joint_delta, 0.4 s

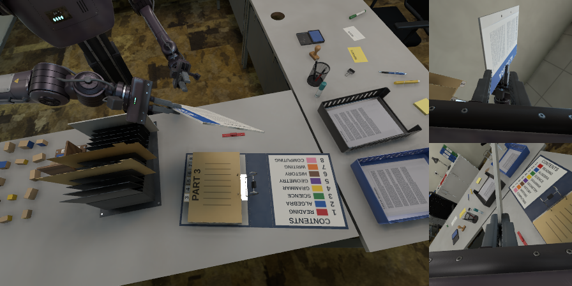R joints 78 25 -78 88 -31 -8 123, 624 130 1163, 46 77 -44, 48 -63 -61, 4. L joints -39 10 4 113 -6 37 -50, 433 233 1024, 92 -20 32, -16 55 82, 26. Torso joints 819. Base. Camera 982 62 1616, -41 20 -89, 52 85 -5

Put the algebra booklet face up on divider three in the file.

R406425484477611381569496 B500500500
